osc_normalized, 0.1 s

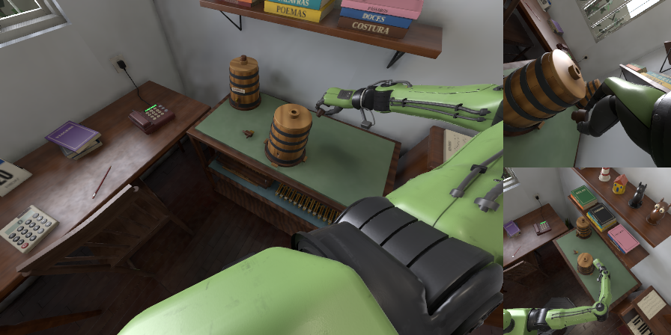R 519 -521 1028, 49 -14 -86, 70 65 29, 14, tips 17 25 125, 16 64 126, 7 45 63, -10 43 56. Base. Camera 114 -29 1485, 50 -22 -84, -41 -91 0

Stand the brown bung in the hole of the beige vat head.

[0.036, 0.026, 0.051, -0.088, -0.027, 0.061, 1.00, 0.000, 0.000, 0.000, 0.000, 0.000, 0.000, 0.000, 0.000, 0.000, 0.000, 0.000, 0.000, 0.000, 0.000, 0.000]
